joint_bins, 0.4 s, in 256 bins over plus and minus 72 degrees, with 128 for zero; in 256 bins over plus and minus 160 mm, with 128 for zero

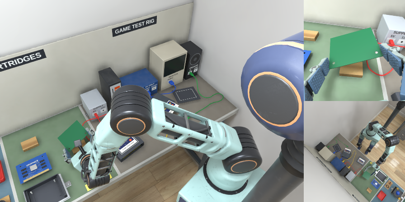R joints -48 52 -1 113 -111 57 142, 564 258 102, 88 -21 -44, -5 -94 35, 111. Torso joints 437. Base. Camera -37 451 965, 46 -50 -73, -71 -70 3

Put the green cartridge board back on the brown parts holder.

120 126 119 129 130 124 78 197 128 128 128 128
